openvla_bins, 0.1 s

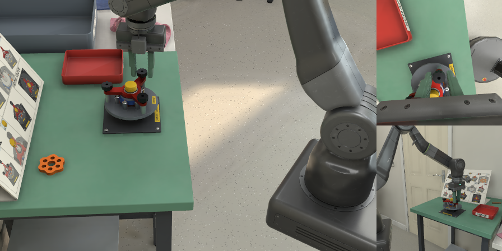R -112 -133 1346, -3 77 64, 99 8 -5, 31. Base. Camera 1705, 3 -77 -64

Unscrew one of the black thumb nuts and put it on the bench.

127 128 128 127 163 158 71 128 128 128
